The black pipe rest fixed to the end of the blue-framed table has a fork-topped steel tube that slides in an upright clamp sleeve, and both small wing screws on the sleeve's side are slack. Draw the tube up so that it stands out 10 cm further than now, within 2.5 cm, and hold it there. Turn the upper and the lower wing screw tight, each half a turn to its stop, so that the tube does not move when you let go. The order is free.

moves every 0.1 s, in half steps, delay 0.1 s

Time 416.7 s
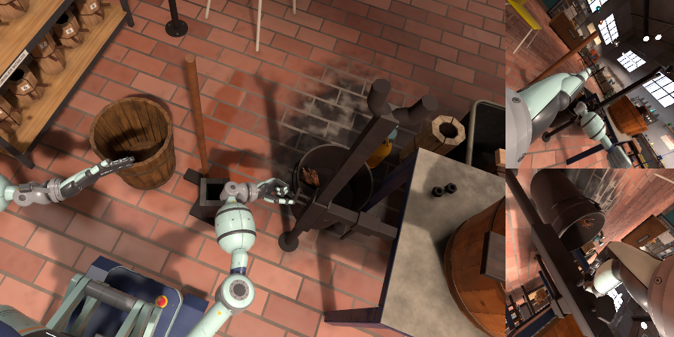C567 R550784346593498464533546582004t513534624i517563625m507544564r490542557e502754263 L421729328588500453453498412028t555396575i526360601m505346602r482355597e287723315

R501494497537502489500t507529487m500501499r500501499
R502494499537502489500
R502494499537502489500
R501494497537502489500
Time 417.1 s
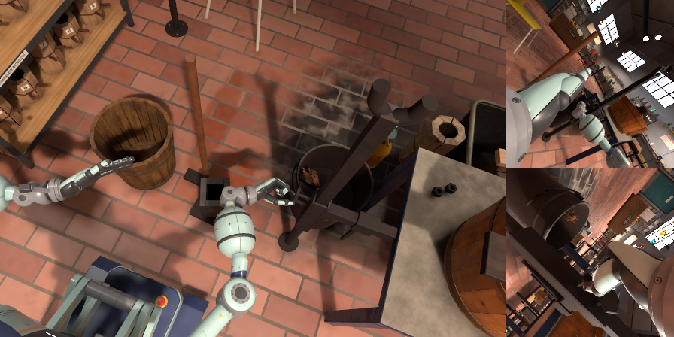C567 R550784346593502462536521591005t514534624i517563624m507545563r490543555e503757261 L421729328588500453453498412028t555396575i526360601m505346602r482355597e287723315

R501492497537502489500
R501492497537502489500
R501492497537500489500t507530487i503475490
R501492497537500489500
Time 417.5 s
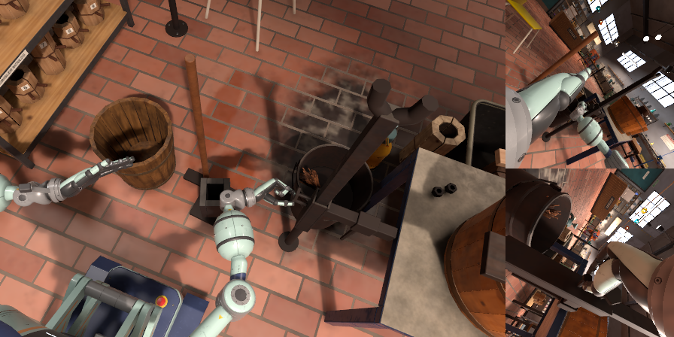C567 R550784346593506463538495593005t514533624i517563624m507545563r490543555e503760260 L422729328588500453453498412028t555396575i526360601m505346602r482355597e287723315

R501494497537500489500
R503498497537500489500t507530486i497475488e478510516
R503498497537498489500
R501496497537498489500t510530487
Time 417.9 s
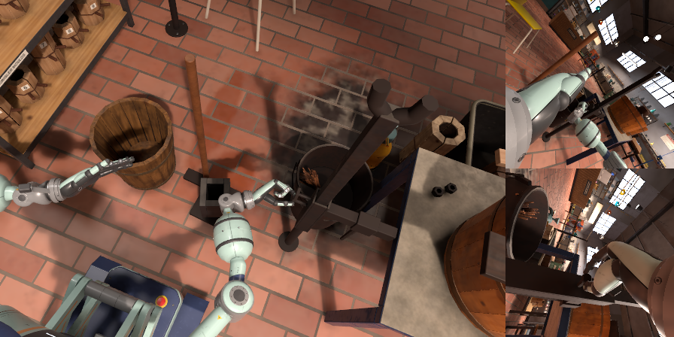C567 R550784345593509465536469588004t513534624i523561625m507545563r490543555e502762260 L421729328588500453453498412028t555396575i526360601m505346602r482355597e287723315

R500494496528500490500t513530487
R502494495515500494500
hold
Rt514531486i499476489
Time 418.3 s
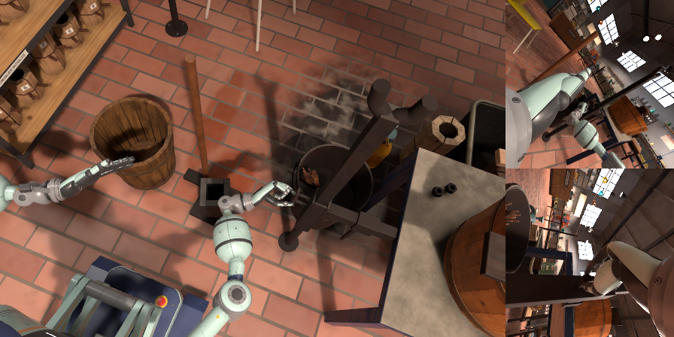C567 R550784346594510468533454582005t512533624i521561625m507545563r490543555e500764260 L421729328588500453453498412028t555396575i526360601m505346602r482355597e287723315

hold
Rt508516495i499487495
Rt499500500i506499500
R503504501i505502501
